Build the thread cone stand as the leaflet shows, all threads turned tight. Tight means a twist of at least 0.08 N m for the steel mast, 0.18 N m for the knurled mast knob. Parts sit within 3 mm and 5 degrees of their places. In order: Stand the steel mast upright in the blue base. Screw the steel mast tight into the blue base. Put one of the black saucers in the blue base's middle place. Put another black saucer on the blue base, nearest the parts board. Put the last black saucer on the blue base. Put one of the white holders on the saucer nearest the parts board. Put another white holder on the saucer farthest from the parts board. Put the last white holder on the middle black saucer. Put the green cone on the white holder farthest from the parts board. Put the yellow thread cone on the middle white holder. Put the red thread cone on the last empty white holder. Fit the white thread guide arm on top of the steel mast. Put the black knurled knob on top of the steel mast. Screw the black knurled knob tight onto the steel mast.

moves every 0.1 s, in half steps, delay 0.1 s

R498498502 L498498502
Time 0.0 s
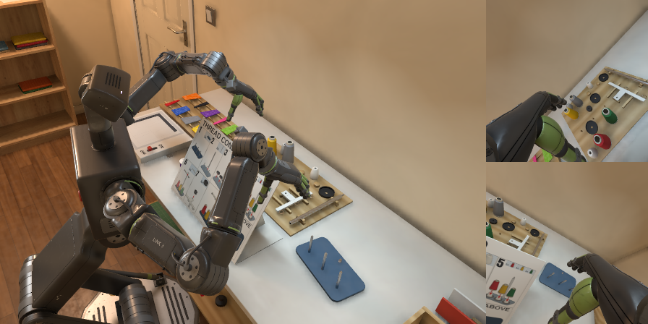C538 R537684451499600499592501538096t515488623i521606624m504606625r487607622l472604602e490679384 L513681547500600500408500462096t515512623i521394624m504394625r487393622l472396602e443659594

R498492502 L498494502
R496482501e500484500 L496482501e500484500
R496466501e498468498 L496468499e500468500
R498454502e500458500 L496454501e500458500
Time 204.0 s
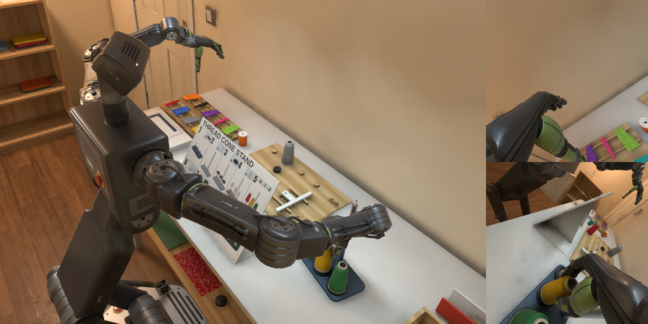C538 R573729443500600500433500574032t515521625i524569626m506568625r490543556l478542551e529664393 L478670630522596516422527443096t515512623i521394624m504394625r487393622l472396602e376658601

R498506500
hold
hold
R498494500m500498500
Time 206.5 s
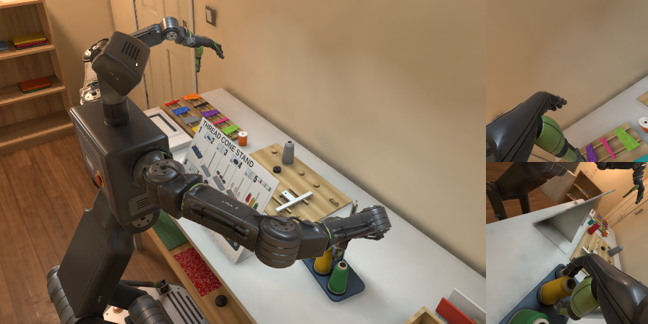C538 R573730443500600500433500574048t515515625i524578625m506578626r490540561l479539555e530664393 L478670630522596516422527443096t515512623i521394624m504394625r487393622l472396602e376658601

Rr500500502l500500502
hold
Rt500501500r500500502
Rr500500502l500500502
R498482500r500500502
R500456500r500500502
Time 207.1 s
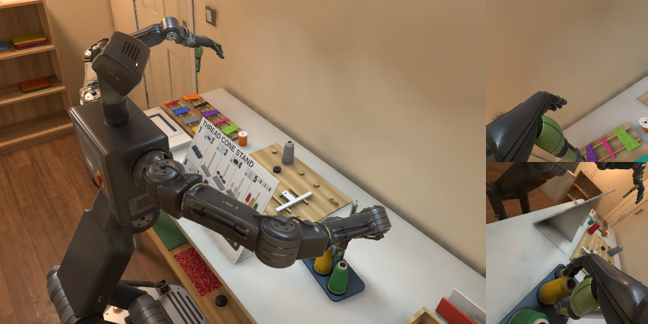C538 R573730443500600500433500574047t515516625i524578625m506578626r490540564l478539558e530664393 L478670630522596516422527443096t515512623i521394624m504394625r487393622l472396602e376658601

R500430500l501500501
R498412500e494476496
R498400500e498470500
R498398500
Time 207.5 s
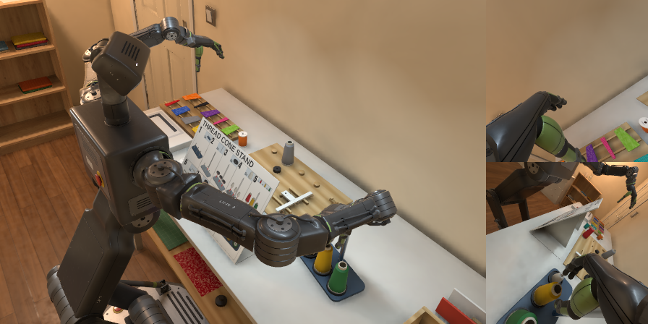C538 R573715443500600501433500574047t515516625i524578625m506578626r490540566l479539560e528661391 L478670630522596516422527443096t515512623i521394624m504394625r487393622l472396602e376658601

R496400500
R498400500
R498400500
R498402500498500500500
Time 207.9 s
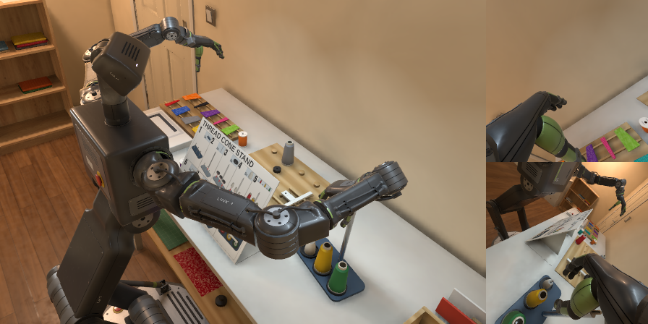C538 R573693443500600501433500574047t515516625i524578625m506578626r490540566l479539560e529656392 L478670630522596516422527443096t515512623i521394624m504394625r487393622l472396602e376658601

R498414500
R496430500
R496454500e503480512
R498480500e500486506
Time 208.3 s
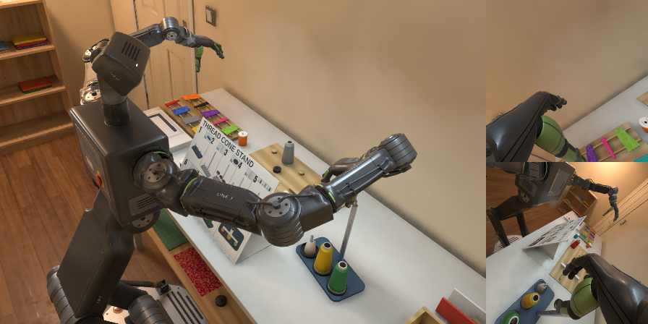C538 R573676443500600500433500574047t515516625i524578625m506578626r490540566l479539560e530651396 L478670630522596516422527443096t515512623i521394624m504394625r487393622l472396602e376658601

hold
hold
hold
B500498504
B498490517
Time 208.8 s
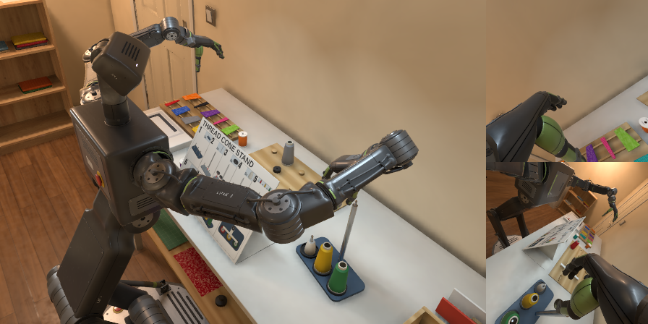C538 R573675443500600500433500574047t515516625i524578625m506578626r490540566l479539560e530649397 L478670630522596516422527443096t515512623i521394624m504394625r487393622l472396602e376658601

R498498498 B497480534
B496471550
B495465560
B495462565
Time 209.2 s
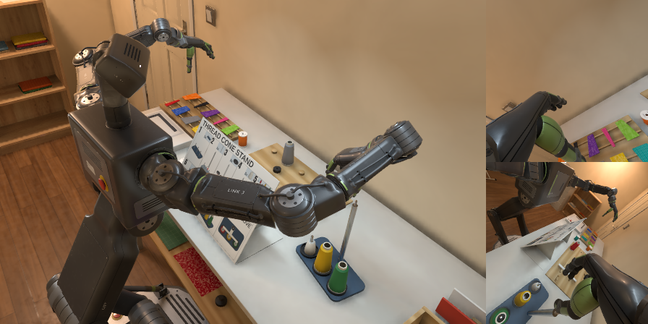C538 R578675451500600499426501567047t515516625i524578625m506578626r490540566l479539560e540649400 L466671628520596517428527436096t515512623i521394624m504394625r487393622l472396602e369658590

B495463564
B496466558
B497473547
B498482532
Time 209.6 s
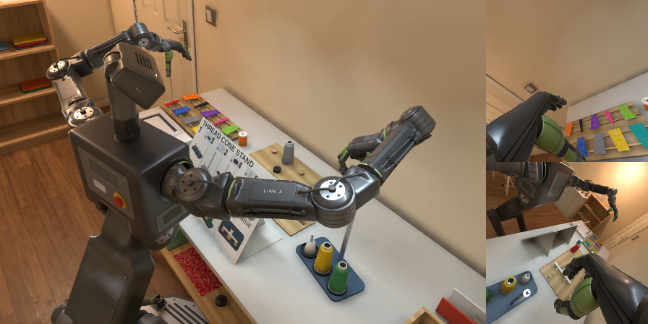C538 R590675466500600500415500552047t515516625i524578625m506578626r490540566l479539560e561649410 L446670619516596521441527424096t515512623i521394624m504394625r487393622l472396602e356658564

B499493514
hold
hold
hold
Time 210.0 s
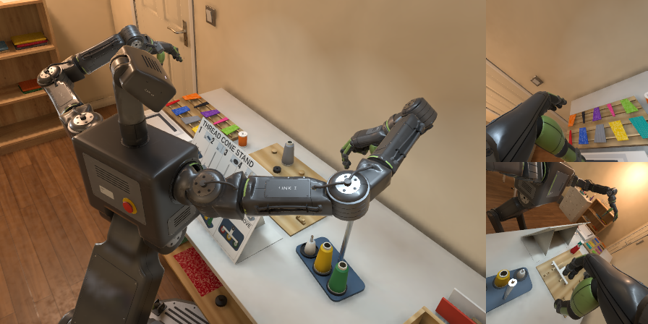C538 R592675472500600499412500547047t515516625i524578625m506578626r490540566l479539560e567649414 L440670616515596522445527421096t515512623i521394624m504394625r487393622l472396602e353658555

hold
hold
hold
hold
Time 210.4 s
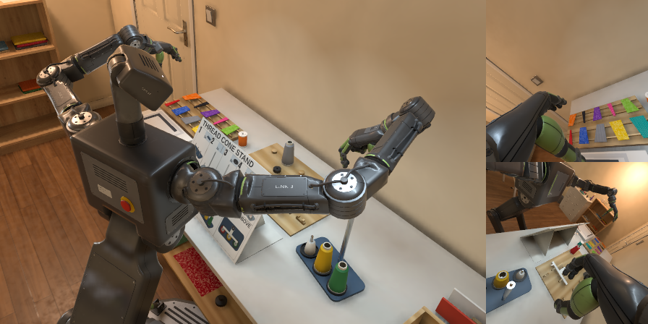C538 R592675472500600500412500547047t515516625i524578625m506578626r490540566l479539560e567649414 L439670616515596522445527421096t515512623i521394624m504394625r487393622l472396602e353658556

hold
hold
R475508518t500497500i500502500m500502500
R453518541500502500500
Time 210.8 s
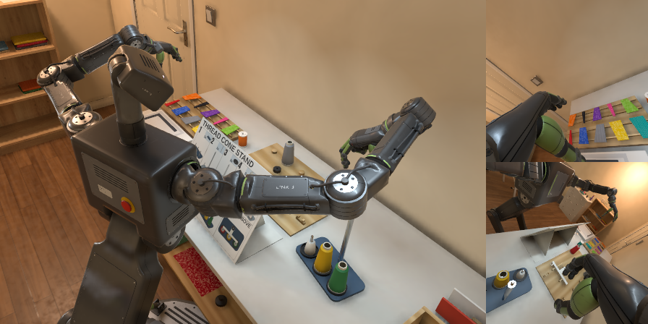C538 R592675472500600499412500547047t515516625i524578625m506578626r490540566l479539560e567649414 L439670616515596522445527421096t515512623i521394624m504394625r487393622l472396602e353658556

R433528561500504500500i500502500
R420534573500506500500
R411536578502506501500e504502512
R408538581502506501500e504498521
